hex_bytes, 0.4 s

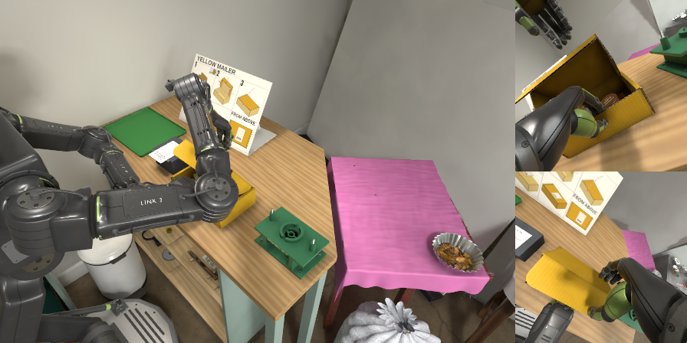R -143 630 817, -18 97 -19, 67 26 70, 60, tips 15 9 125, 21 84 125, 4 85 125, -12 86 122, -26 83 111. L -191 820 773, 34 91 25, -62 42 -66, 0, tips 15 -41 124, 23 -54 125, 6 -54 125, -10 -42 56, -22 -42 51. Base. Camera 883, 0 67 75, 100 0 0

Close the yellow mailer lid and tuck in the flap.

8077F080E82180B8195E48008008008008008008008008008008008008008008008078147ED7FB80981AFF3800800800800800800800800800800800800800800800800800800
